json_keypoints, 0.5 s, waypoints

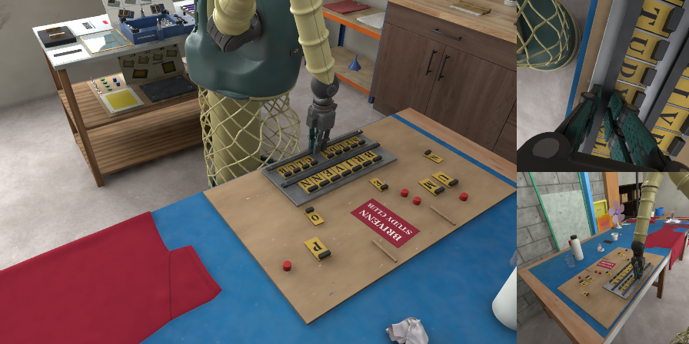R 490 -244 52, -1 0 -100, 96 -29 -1, 16. Base. Camera 1056 -1213 845, -50 58 -64, 76 65 0
{"arm": {"points": [490.9, -244.6, 172.0, 473.0, -239.3, 52.1, 507.2, -249.5, 51.9]}, "base": [0.0, 0.0, 0.000]}

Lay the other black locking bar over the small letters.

{"arm": {"points": [491.0, -245.1, 164.7, 480.7, -241.9, 44.8, 499.9, -247.6, 44.7]}}
